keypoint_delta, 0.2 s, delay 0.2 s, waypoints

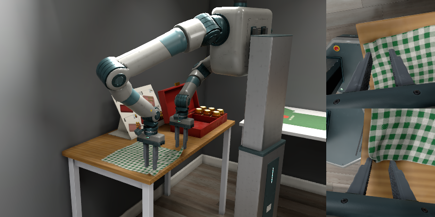R 107 664 1636, 0 100 1, -84 -1 54, 36. L -52 666 1385, 0 100 0, -84 0 54, 36. Base. Camera 700, 0 26 96, 100 -1 0

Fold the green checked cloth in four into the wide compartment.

R494451504500499500500499500 L494450504500500500499500499 B500500500
